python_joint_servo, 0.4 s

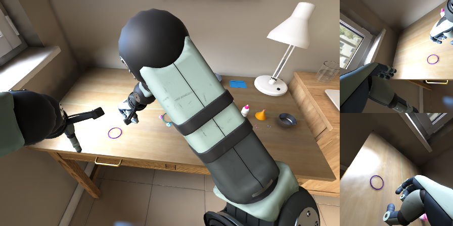R joints 136 -11 -19 107 -30 6 -8, 553 -200 107, -1 1 -100, 97 25 -1, 16, tips 13 19 91, 14 57 92, 5 36 63, -9 34 55. L joints 152 -4 49 105 43 -14 16, 488 -14 235, 0 0 -100, -100 0 0, 81, tips 13 10 103, 18 -89 104, 3 -89 105, -11 -90 102. Torso joints 634. Camera 117 -50 616, 53 -42 -73, -62 -78 0
right.servo_j([2.378, -0.185, -0.339, 1.867, -0.522, 0.108, -0.133])
right.gripper.move(0.016)
right.move_thumb(0.013, 0.019, 0.091)
right.move_index(0.014, 0.057, 0.092)
right.move_middle(0.005, 0.036, 0.063)
right.move_ring(-0.009, 0.034, 0.055)
left.servo_j([2.651, -0.076, 0.860, 1.838, 0.759, -0.244, 0.284])
left.gripper.move(0.081)
left.move_thumb(0.013, 0.010, 0.103)
left.move_index(0.018, -0.089, 0.104)
left.move_middle(0.003, -0.089, 0.105)
left.move_ring(-0.011, -0.090, 0.102)
torso.move(0.634)

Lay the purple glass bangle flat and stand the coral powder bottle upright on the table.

right.servo_j([2.146, -0.187, -0.236, 1.644, -0.430, 0.143, -0.122])
right.gripper.move(0.010)
right.move_thumb(0.014, 0.022, 0.091)
right.move_index(0.014, 0.057, 0.093)
right.move_middle(0.005, 0.036, 0.062)
right.move_ring(-0.007, 0.034, 0.055)
left.servo_j([2.653, -0.075, 0.860, 1.837, 0.759, -0.246, 0.283])
